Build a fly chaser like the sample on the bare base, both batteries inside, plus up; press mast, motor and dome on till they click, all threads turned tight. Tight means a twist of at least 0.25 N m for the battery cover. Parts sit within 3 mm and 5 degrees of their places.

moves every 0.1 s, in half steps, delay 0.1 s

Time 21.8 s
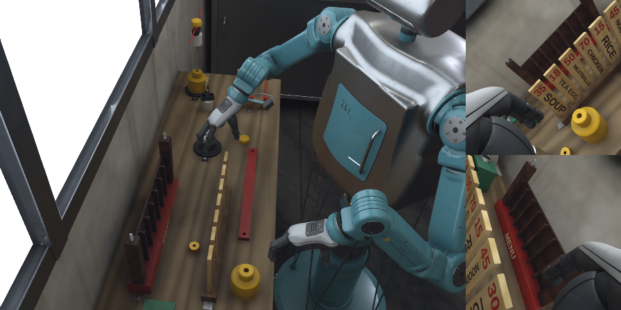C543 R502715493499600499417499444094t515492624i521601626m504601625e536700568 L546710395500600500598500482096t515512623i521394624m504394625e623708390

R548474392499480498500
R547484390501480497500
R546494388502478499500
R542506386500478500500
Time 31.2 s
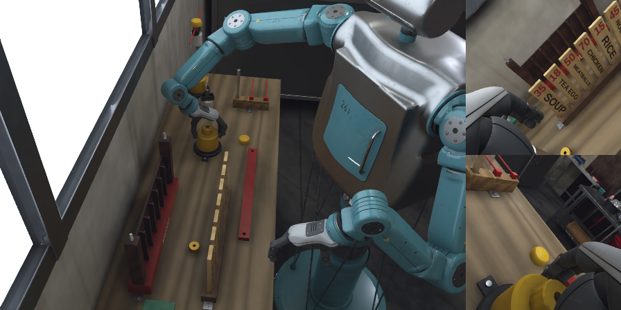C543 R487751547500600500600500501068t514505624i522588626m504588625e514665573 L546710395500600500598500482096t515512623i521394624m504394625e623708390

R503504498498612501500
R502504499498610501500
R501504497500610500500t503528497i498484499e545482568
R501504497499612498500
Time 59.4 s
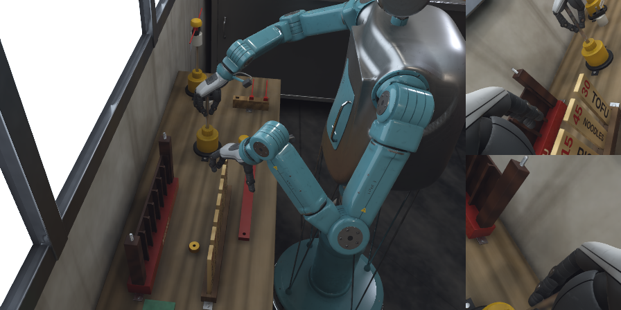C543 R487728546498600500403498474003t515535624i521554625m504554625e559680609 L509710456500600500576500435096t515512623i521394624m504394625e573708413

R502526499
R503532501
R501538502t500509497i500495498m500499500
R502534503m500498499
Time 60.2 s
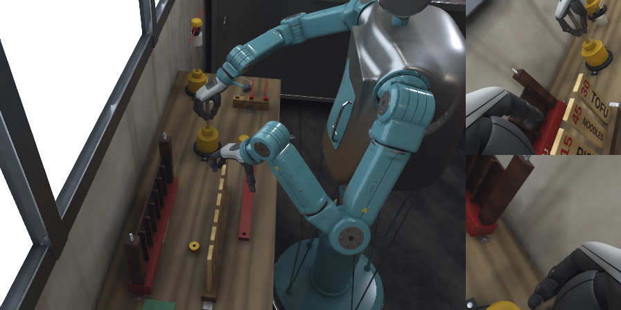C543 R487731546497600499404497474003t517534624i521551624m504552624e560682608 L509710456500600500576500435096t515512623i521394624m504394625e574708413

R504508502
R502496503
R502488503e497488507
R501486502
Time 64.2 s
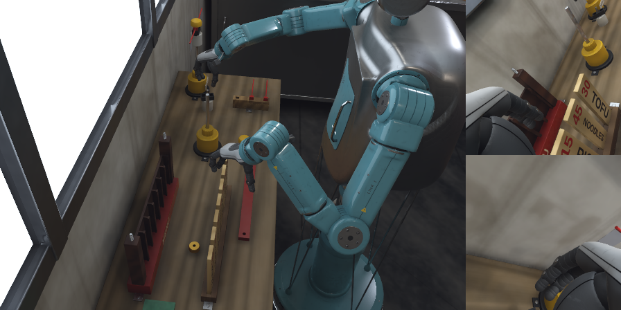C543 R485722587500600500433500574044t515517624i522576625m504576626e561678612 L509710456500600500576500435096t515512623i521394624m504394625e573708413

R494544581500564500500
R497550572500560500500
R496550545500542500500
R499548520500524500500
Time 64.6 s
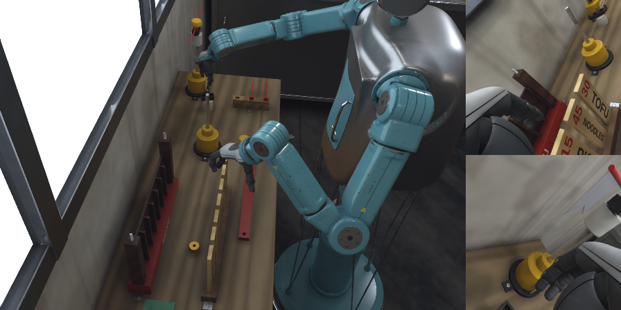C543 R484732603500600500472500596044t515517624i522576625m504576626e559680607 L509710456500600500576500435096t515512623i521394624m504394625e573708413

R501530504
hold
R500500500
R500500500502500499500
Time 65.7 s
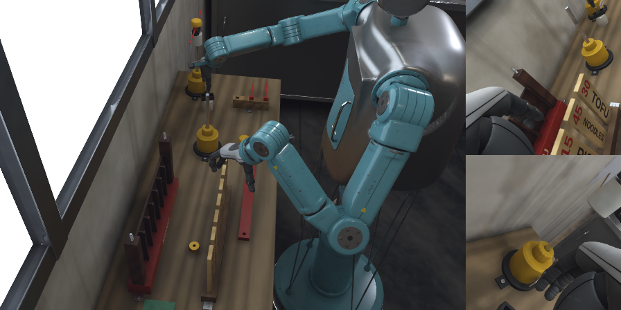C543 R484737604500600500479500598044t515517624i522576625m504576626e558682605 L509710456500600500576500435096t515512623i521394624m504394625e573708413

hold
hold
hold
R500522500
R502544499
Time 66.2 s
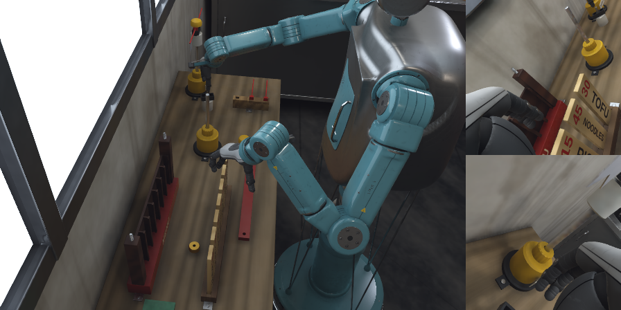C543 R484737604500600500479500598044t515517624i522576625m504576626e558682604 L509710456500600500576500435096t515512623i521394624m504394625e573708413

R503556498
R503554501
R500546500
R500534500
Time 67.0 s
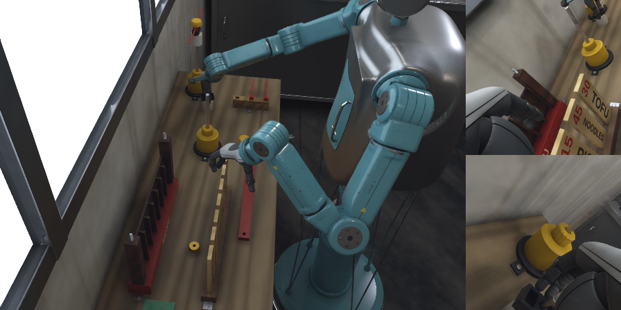C543 R484752604500600500479500598044t515517624i522576625m504576626e558687600 L509710456500600500576500435096t515512623i521394624m504394625e573708413

Rt500506500i500495500m500494500
hold
Rm500494500
Rt500504500i500496500m500494499
Rt500504500i500496500m500494499
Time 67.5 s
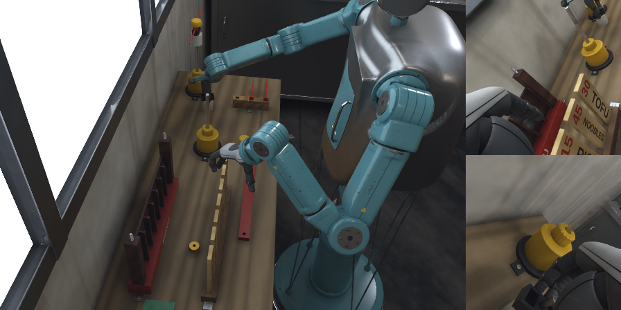C543 R484752604500600500479500598032t515523624i522571625m504569626e558687600 L509710456500600500576500435096t515512623i521394624m504394625e573708413

Rt500504500i500496500m500494500
Rt500504500i500496500m500495500
Rt500505500i500496500m500495500
Rt499500500i500496500m500499500
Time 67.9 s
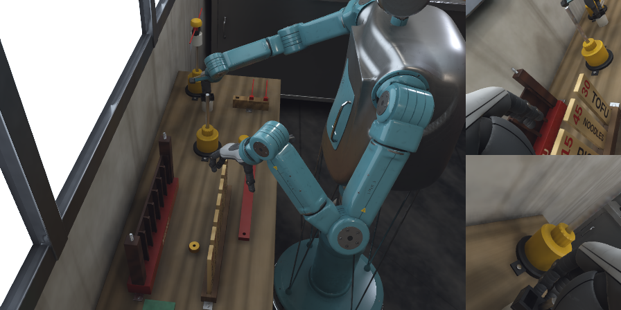C543 R484752604500600500479500598023t516527625i522566625m504563626e558687600 L509710456500600500576500435096t515512623i521394624m504394625e573708413

Rt500499500i500496500
Ri500498500
Rt501513497i499495499m500495499
Rt502525493i499490496m501492497
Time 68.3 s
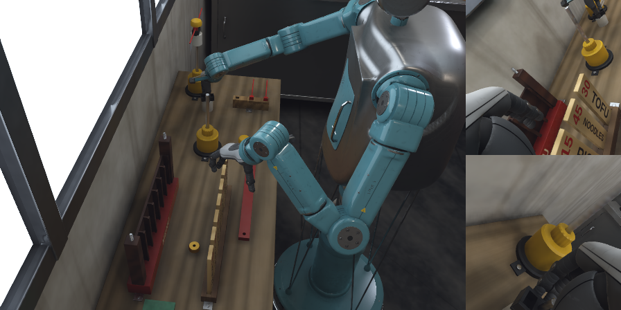C543 R484752604500600500479500598021t515526625i521563625m504563626e558687600 L509710456500600500576500435096t515512623i521394624m504394625e573708413

Rt503531489i499484494m501490496
R500488500m501490495
R502464499498498501500t502529489i499483493m500488495e502484521
R500440486498486501500e505476533
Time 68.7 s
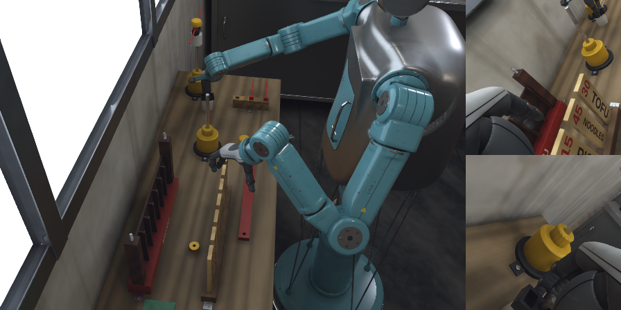C543 R484750604500600500478500598019t516529624i521563625m504563625e558687600 L509710456500600500576500435096t515512623i521394624m504394625e573708413

R502424463500470500500
R503416443502458499500
R505412427500454500500
R504414418500450500500
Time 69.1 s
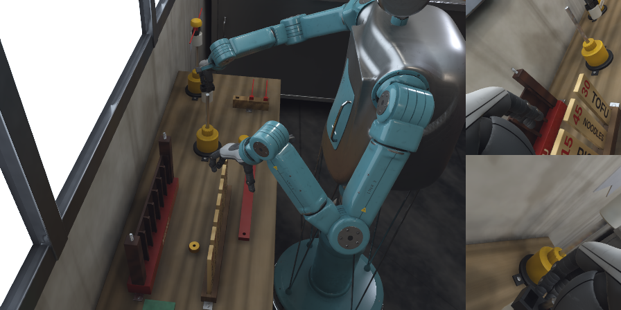C543 R485731593500600500453500588018t516529625i521563625m504562625e560681608 L509710456500600500576500435096t515512623i521394624m504394625e573708413

R503414417500450500500
R504414416499450498500e482468505
R504414418499450498500e478464503
R505414420500450500500
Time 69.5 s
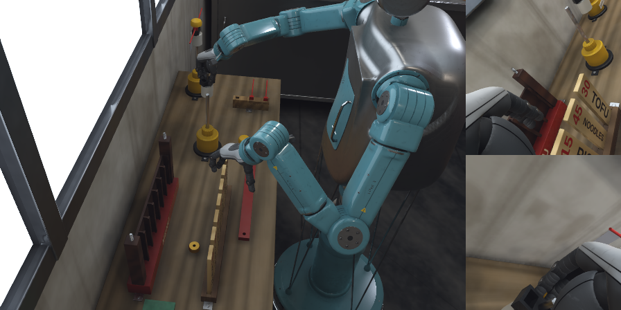C543 R486713575500600500424500565018t516529625i521563625m504562625e557675610 L509710456500600500576500435096t515512623i521394624m504394625e573708413

R504412418500450500500
R504410418499450498500
R502410420499450498500
R504420423500452500500
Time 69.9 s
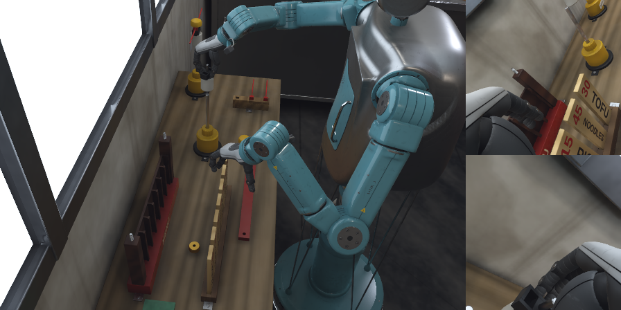C543 R486694558500600500405500533018t516529625i521563625m504562625e551668607 L509710456500600500576500435096t515512623i521394624m504394625e573708413

R505438427500456500500
R502472446500468500500
R500514474500484500500e498500497
R500532493
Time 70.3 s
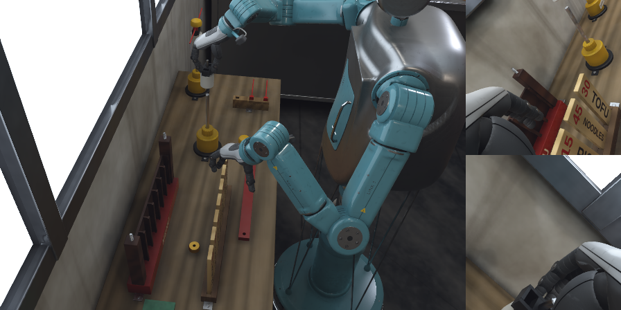C543 R487688546500600501400500509018t516529625i521563625m504562625e547664603 L509710456500600500576500435096t515512623i521394624m504394625e573708413

hold
hold
R500500500
hold
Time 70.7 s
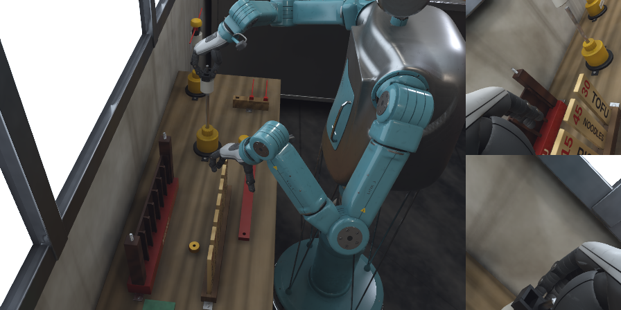C543 R487690546500600501400500509018t516529625i521563625m504562625e548665603 L509710456500600500576500435096t515512623i521394624m504394625e573708413

hold
R500512500499492498500t501529489i500483494
R502520499501484497500
R503516501502488499500
hold
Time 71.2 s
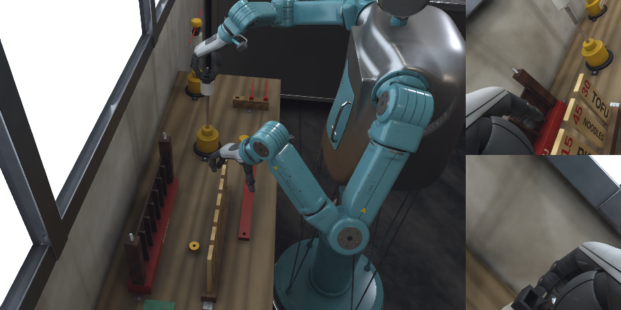C543 R487693546501600501400501502018t515529625i522563625m504562625e549667605 L509710456500600500576500435096t515512623i521394624m504394625e573708413

R500500500
hold
hold
R500500500500504500500
R499502498500508500500
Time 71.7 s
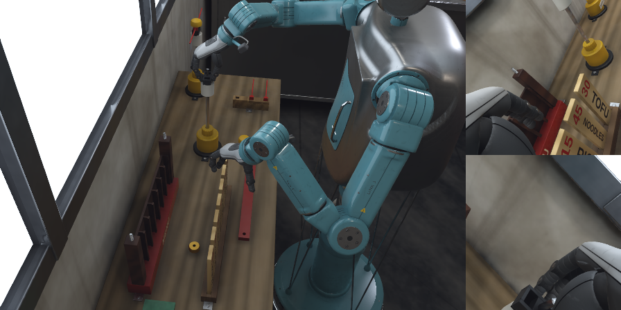C543 R487693546501600501400501503018t515529625i522563625m504562625e549667605 L509710456500600500576500435096t515512623i521394624m504394625e573708413

R499508498
R500512500
R500510500
hold
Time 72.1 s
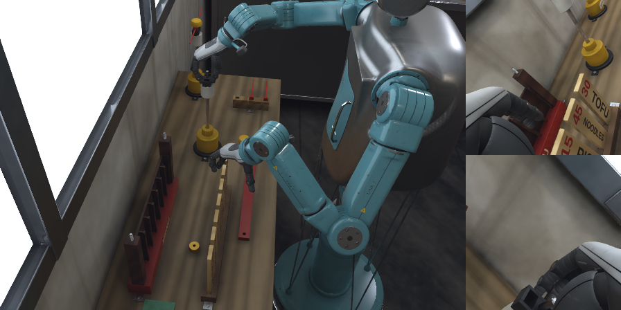C543 R487695546501600501400501505018t515529625i522563625m504562625e549668604 L509710456500600500576500435096t515512623i521394624m504394625e573708413

hold
R500498500
hold
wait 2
R501498502
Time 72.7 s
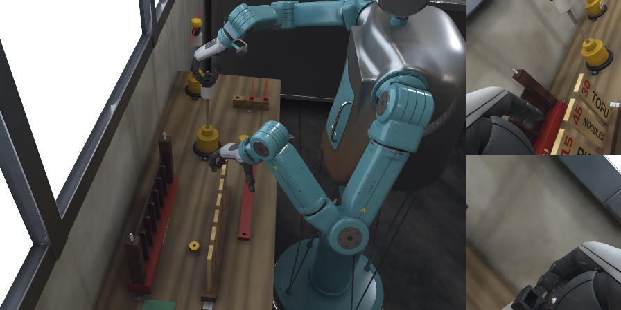C543 R487695546501600501400501505018t515529625i522563625m504562625e549668604 L509710456500600500576500435096t515512623i521394624m504394625e573708413

hold
hold
hold
R500512500
R500526500
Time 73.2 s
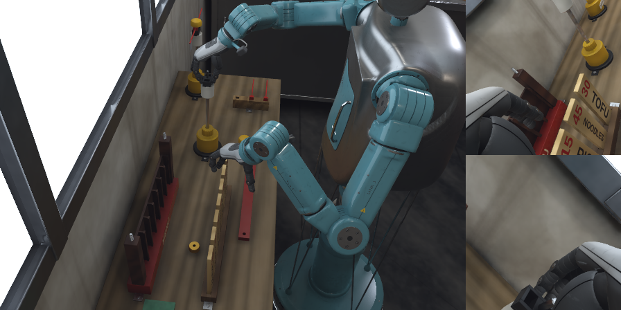C543 R487696546501600501400501505018t515529625i522563625m504562626e549668604 L509710456500600500576500435096t515512623i521394624m504394625e573708413

R500530500
R500526500
R500530500
R501538502
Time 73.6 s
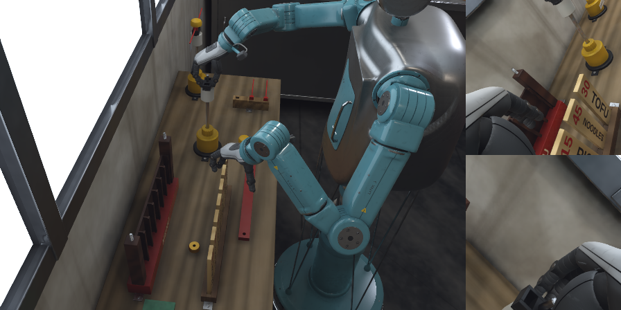C543 R487699546500600501400499505018t515529625i522562625m504562625e550670604 L509710456500600500576500435096t515512623i521394624m504394625e573708413

R501538502t503530489m501490496
R499538503
hold
hold
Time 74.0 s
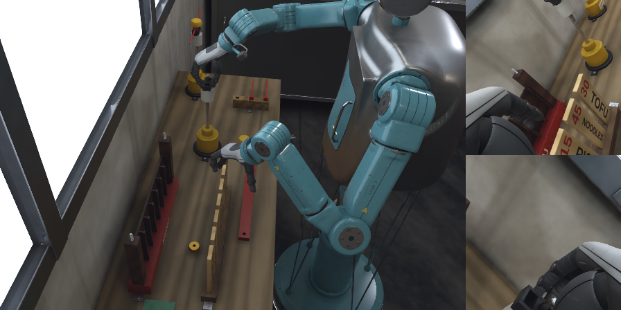C543 R487699546500600501400500505018t515529624i522562625m504562625e550670604 L509710456500600500576500435096t515512623i521394624m504394625e573708413

R501530502
R499522503
R499514503
R501506502
R500498500
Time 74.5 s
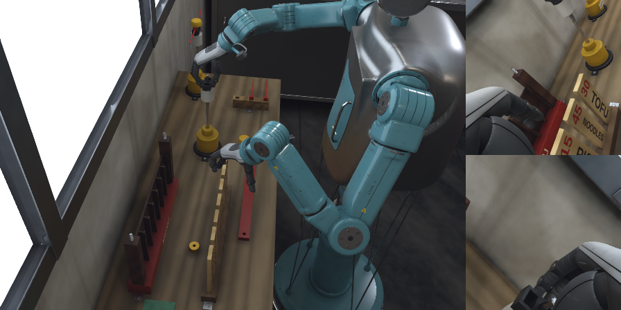C543 R487699547501600501400501505018t515529624i522562625m504562625e550670604 L509710456500600500576500435096t515512623i521394624m504394625e573708413

R500492500
R500490500
hold
hold
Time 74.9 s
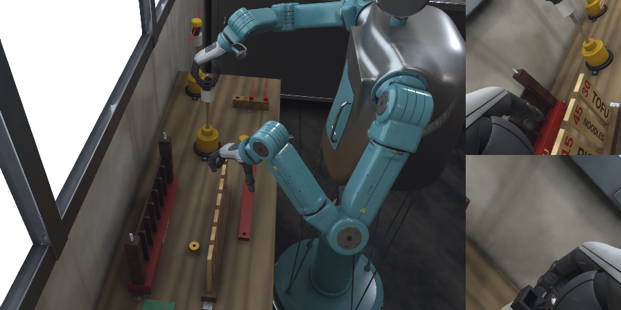C543 R487698547501600501400501505019t515529625i522563625m504563626e550670604 L509710456500600500576500435096t515512623i521394624m504394625e573708413

Rt501515496i499491497m500494498
Rt500499500i500499500m500499500
Ri500501500m500501500
Rt500499500i500502500m500502500
R502500499t500499500i500502500m500503500
Rt500498500i500503500
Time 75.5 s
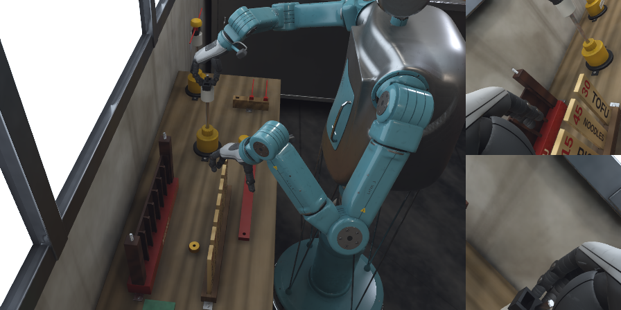C543 R487697547500600501400500505024t515526625i522565625m504565626e550669604 L509710456500600500576500435096t515512623i521394624m504394625e573708413

Rt500493499i500508500m500508499
Rt500494499m500508499
Ri499505500
Rt500499500m500502500
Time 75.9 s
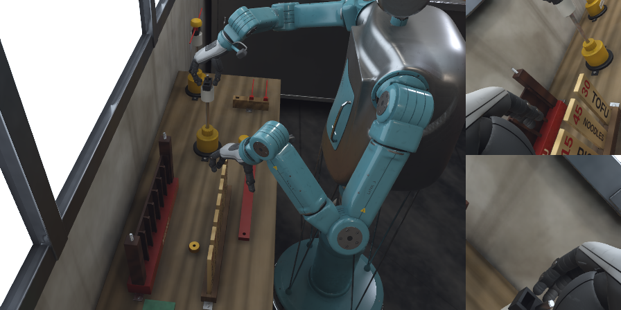C543 R487697546500600501400500505037t515520624i522572625m504572625e550669604 L509710456500600500576500435096t515512623i521394624m504394625e573708413

hold
hold
R500490500
R500470500
R500450500
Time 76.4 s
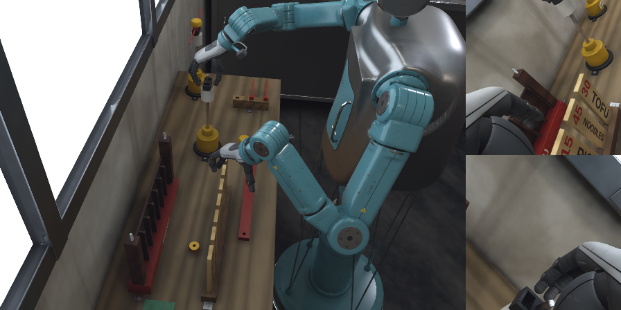C543 R487696547501600501400501505038t515520624i521573625m504573625e549668604 L509710456500600500576500435096t515512623i521394624m504394625e573708413

R500440500
R500452500e489470498
R500476500
hold
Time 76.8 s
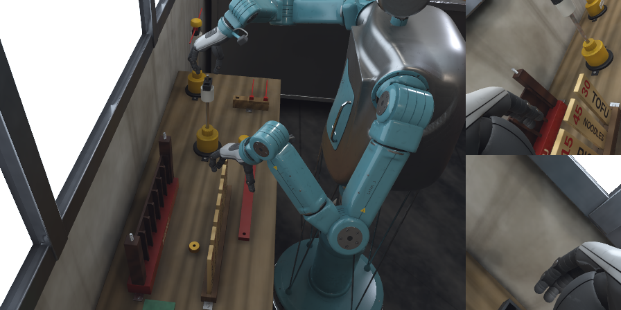C543 R487686546500600501400500505038t515520624i521573625m504573625e547664603 L509710456500600500576500435096t515512623i521394624m504394625e573708413

hold
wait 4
R502502499
hold
hold
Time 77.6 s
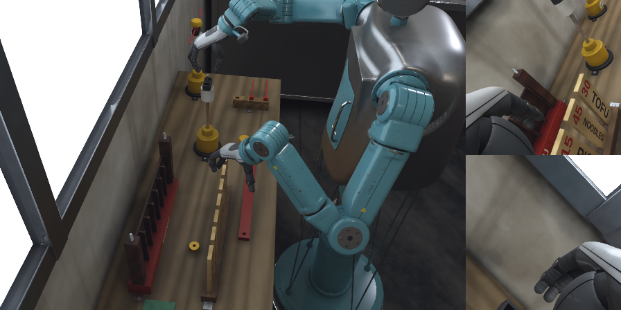C543 R487686546501600501400501505038t515520624i521573625m504573625e547663603 L509710456500600500576500435096t515512623i521394624m504394625e573708413

hold
Rt500499500i500502500m500499500
Rt500493502i499510502m500490495
Rt500481501i497521501m501478479
Rt500473499i495527498m502473461
Rt500476497i495522496m502482457
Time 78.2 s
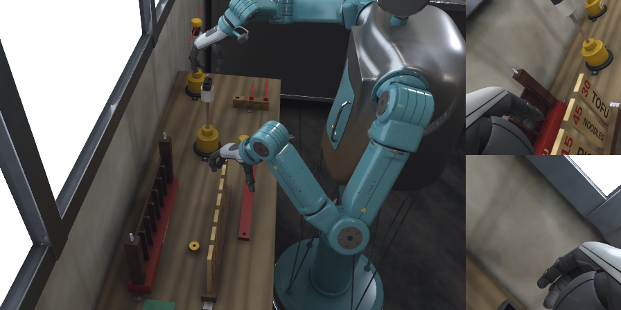C543 R487686546501600501400501505054t515503626i518594627m505550603e547663603 L509710456500600500576500435096t515512623i521394624m504394625e573708413

Ri497512497m501493472
Rm500498491
Rm500500497
hold
hold
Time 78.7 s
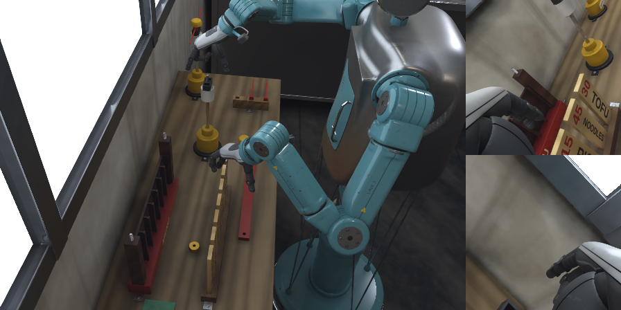C543 R487686546501600501400501505071t515488623i515606623m506543575e547663603 L509710456500600500576500435096t515512623i521394624m504394625e573708413

hold
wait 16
R513518527t500509502i500490502
R527538556t500515502i500484502
R541554581500502500500t500516501i500484501
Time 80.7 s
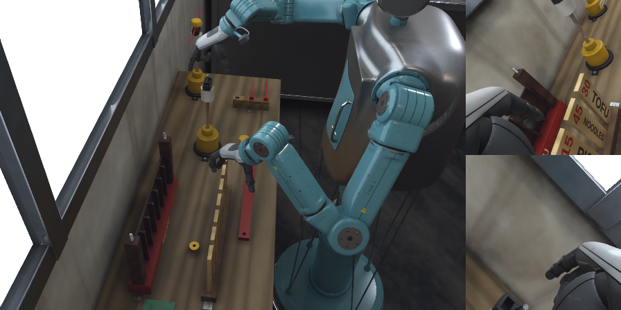C543 R490690552501600501400501505059t515496625i515596625m506543575e552665609 L509710456500600500576500435096t515512623i521394624m504394625e573708413

R549560592t500511500i500488500
R553566595500502500500t500509500i500488500
R556570592500502500500t500511500i500488500
R558576588498502501500t500512500i500488500e608492570
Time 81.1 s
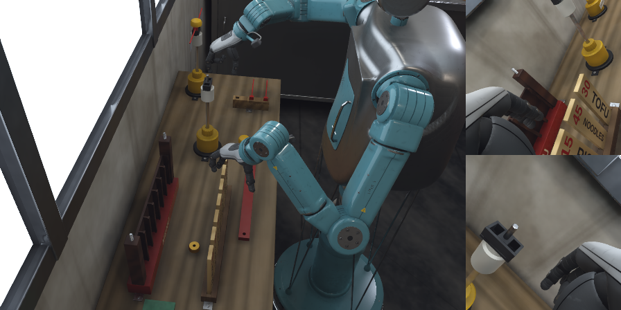C543 R501703571500600501400500507036t515510625i515580625m506543575e571669625 L509710456500600500576500435096t515512623i521394624m504394625e573708413

R560578587498502501500t500510500i500490500e606480559
R559580586500502500500t500509500i500495500e600470549
R558580584499502498500t500499500i500497500e592466538
R556580585499504498500t501509498i501488498m500500498
